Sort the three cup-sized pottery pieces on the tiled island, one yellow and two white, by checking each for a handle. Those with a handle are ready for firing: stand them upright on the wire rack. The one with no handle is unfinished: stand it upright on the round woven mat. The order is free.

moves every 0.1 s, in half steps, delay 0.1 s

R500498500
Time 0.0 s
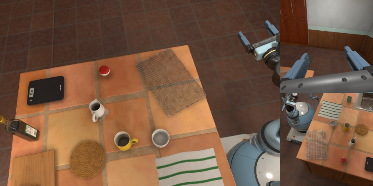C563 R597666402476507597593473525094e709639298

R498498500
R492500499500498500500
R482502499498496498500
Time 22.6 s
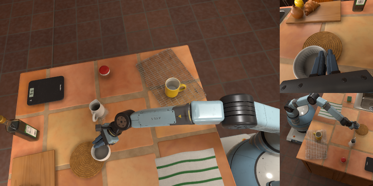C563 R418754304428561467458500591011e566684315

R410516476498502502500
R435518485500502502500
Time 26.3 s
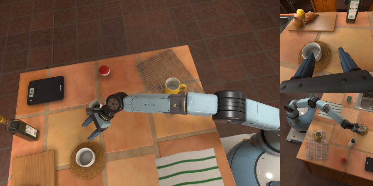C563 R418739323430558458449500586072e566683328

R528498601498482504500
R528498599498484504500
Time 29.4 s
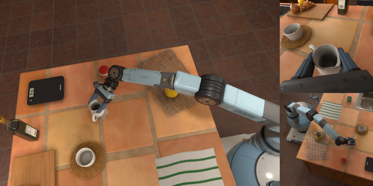C563 R417754355438555443432500574062e557706353

R500498498500500500490
R500498498500500500490
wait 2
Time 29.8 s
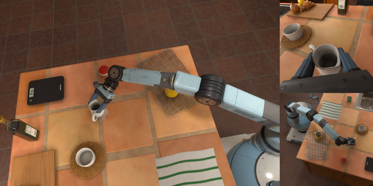C563 R417754355438555443432500574062e557706353

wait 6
R510484503
R521470510
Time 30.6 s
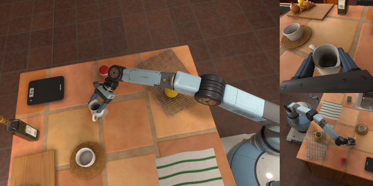C563 R418754355439555443432500574062e558705353

R540452525500504500500
R555448537500508500500
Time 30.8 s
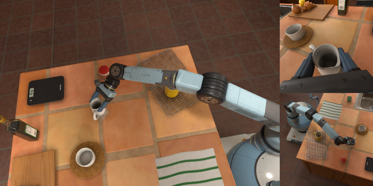C563 R423748359437555444434500575062e561699354

R572452548502514500500
R582466557502518500500
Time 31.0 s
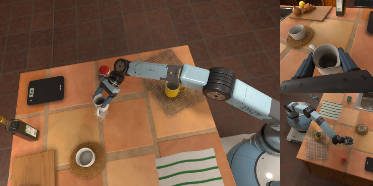C563 R428745363435555447437500577062e567688354

R587474561500520500500
R587484561500522498500
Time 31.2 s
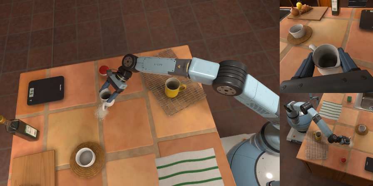C563 R440742371430554453444500583062e575678355

R587490561500526498500
R587494561500528500500
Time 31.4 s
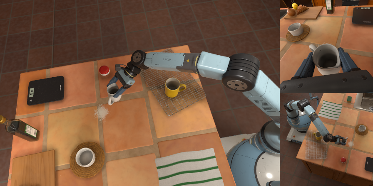C563 R449742378426555461453500588062e582669355

R589496562500528500500
R589498562500528500500
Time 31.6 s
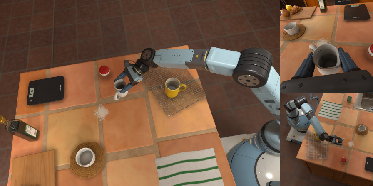C563 R458742384422555468462500593062e590662355

R589496562500530500500
R589496564500530498500
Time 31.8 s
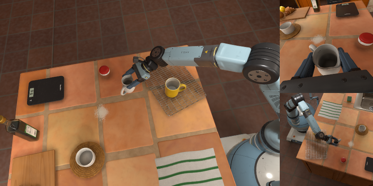C563 R465742390420554475470500595062e597657355

R589496564500528498500
R589498564500528500500
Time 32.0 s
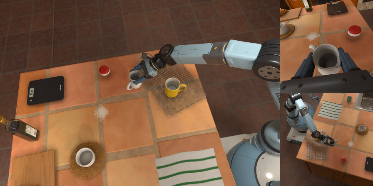C563 R477742398418555486483500599062e603652355

R589498564500528500500
R589498562500526500500
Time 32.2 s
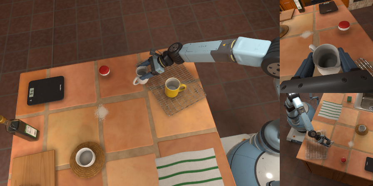C563 R484742404417555492491500600062e609649355

R591500562500522500500e543476493
R589502560500520500500
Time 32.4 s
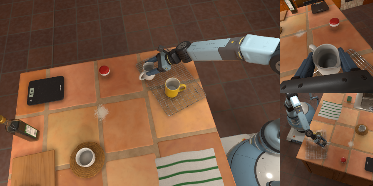C563 R494742411416555500499500600062e614646354

R580504553500516500500
R572508548500514500500
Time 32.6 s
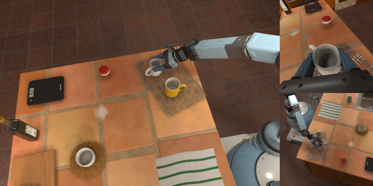C563 R502743416416555505506500600062e618644354

R553510537
R534508521
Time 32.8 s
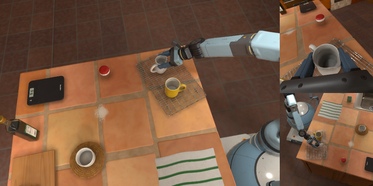C563 R508744421417555508509500600062e620644355

R517504509
hold
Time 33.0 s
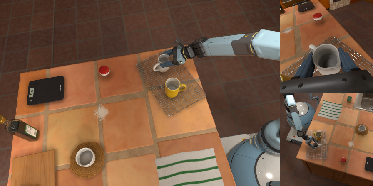C563 R510745422417555508509500600062e620644356

hold
hold
R500510500
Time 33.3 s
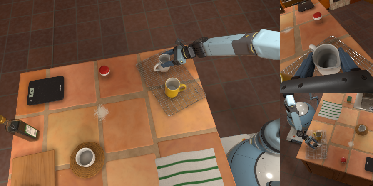C563 R511745422417555508509500600062e620644356

R500522500
R500520500
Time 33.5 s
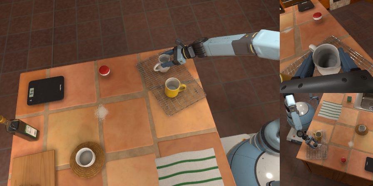C563 R510748422417555507509500600062e619644357

R500510498500500500525
hold
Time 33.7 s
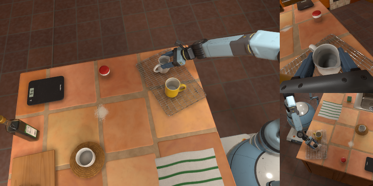C563 R510750422417555507509500600062e618645357

hold
hold
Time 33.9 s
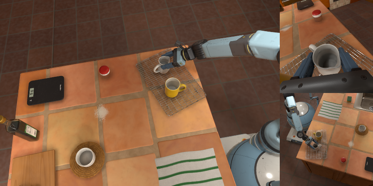C563 R510750422417555507509500600078e618645357

hold
hold
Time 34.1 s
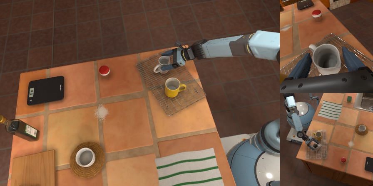C563 R510750422417555507509500600087e618645357

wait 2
R510486499
R522472496
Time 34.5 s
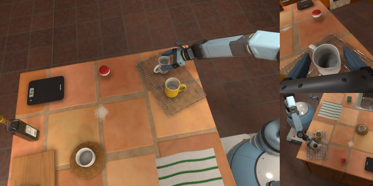C563 R510750422417555507509500600087e619645357

R541456495
R551444494
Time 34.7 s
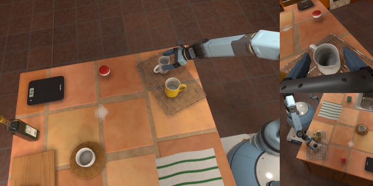C563 R515745422417555507509500600087e623642355

R559434493
R561432491
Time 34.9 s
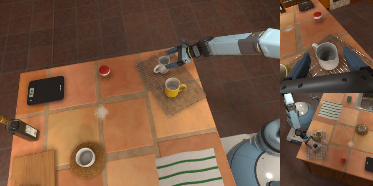C563 R519740422417555508509500600087e630639352

R561436493
R553442494
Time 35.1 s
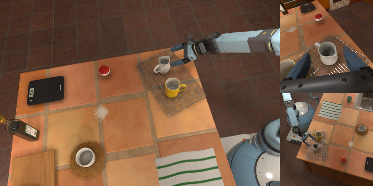C563 R527732421417555508509500600087e637636348

R539454495
R526468496
